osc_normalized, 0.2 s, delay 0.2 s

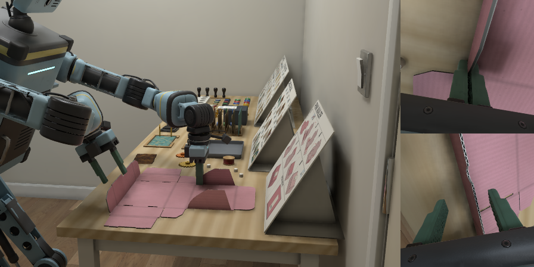R 382 -44 68, 47 1 -88, 88 1 47, 56. L 616 91 15, 1 0 -100, 1 -100 0, 2. Base. Camera 830 -1365 533, -14 96 -24, 99 15 0

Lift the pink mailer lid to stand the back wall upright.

[0.000, 0.000, 0.000, 0.000, 0.000, 0.000, -0.03, -0.008, 0.000, 0.000, 0.000, 0.000, 0.000, 1.00, 0.000, 0.000, 0.000]
